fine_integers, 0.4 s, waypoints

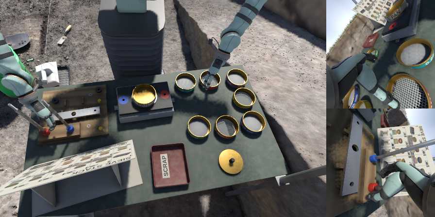R 552 -350 796, 28 -21 -94, 60 80 0, 55, tips 13 6 104, 17 74 105, 4 73 105. L 337 367 806, 1 0 -100, -88 48 -1, 81, tips 13 25 95, 18 -104 95, 3 -104 97. Base. Camera 900 89 1587, -46 6 -89, 4 100 4
55172,-35002,79621,8776,26551,-1620,5523,1253,551,10447,1749,7357,10501,358,7310,10520,33683,36698,80576,-16012,26974,-49,8060,1293,2501,9472,1810,-10414,9502,325,-10434,9654,0,0,0

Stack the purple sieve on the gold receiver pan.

55664,-35330,79630,8795,26501,-1658,5518,1258,520,10447,1746,7378,10500,360,7256,10524,30948,45957,79370,-15598,27297,53,8060,1288,2496,9474,1815,-10317,9504,326,-10466,9573,1,14,3
